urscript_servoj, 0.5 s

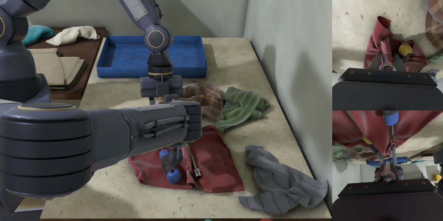R joints 36 60 48 98 -3 39 -94, 478 -23 103, -4 85 -52, -100 -5 0, 13. L joints -6 50 7 99 -9 31 -72, 474 30 34, 0 -36 -93, 100 1 -1, 37. Torso joints 489. Base. Camera 398 -712 611, 9 80 -59, 99 -11 0
servoj([0.6245, 1.0525, 0.8363, 1.7068, -0.0560, 0.6879, -1.6493]) # right
rq_move(225) # right
servoj([-0.0972, 0.8680, 0.1265, 1.7315, -0.1507, 0.5468, -1.2518]) # left
rq_move(169) # left
set_torso([0.489])
set_base([0.000, 0.000, 0.0000])

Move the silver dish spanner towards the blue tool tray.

servoj([0.6247, 1.0535, 0.8357, 1.7062, -0.0563, 0.6879, -1.6497]) # right
rq_move(254) # right
servoj([-0.0843, 0.7899, 0.1753, 1.7521, -0.1028, 0.5744, -1.2317]) # left
rq_move(179) # left
set_base([0.000, 0.000, 0.0002])
